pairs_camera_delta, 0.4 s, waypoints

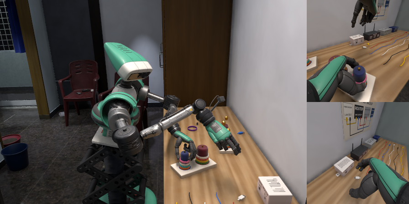R 332 191 1046, 51 75 41, 28 31 -91, 65, tips 14 7 124, 24 86 126, 7 87 125, -10 40 66, -21 39 59. L 155 275 1219, -8 96 -26, -94 1 34, 44, tips 16 -17 124, 24 -74 125, 7 -79 125, -10 -42 57, -22 -41 52. Base. Camera 742, -4 -94 -33

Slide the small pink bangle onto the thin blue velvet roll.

R: position x=+0 y=+0 z=+0 grip=+1 thumb thumb_x=+0 thumb_y=+0 thumb_z=+1 index index_x=+0 index_y=+0 index_z=+0 middle middle_x=+0 middle_y=+0 middle_z=+0 ring ring_x=+0 ring_y=+0 ring_z=-1 little little_x=+0 little_y=+0 little_z=+0 | L: position x=-1 y=+3 z=+1 grip=-15 thumb thumb_x=+0 thumb_y=-11 thumb_z=-1 index index_x=+0 index_y=+2 index_z=+0 middle middle_x=+0 middle_y=+9 middle_z=-2 ring ring_x=-1 ring_y=-1 ring_z=-1 little little_x=+0 little_y=+0 little_z=+0 | base forward=+0 left=+0 turn_left=+0.0
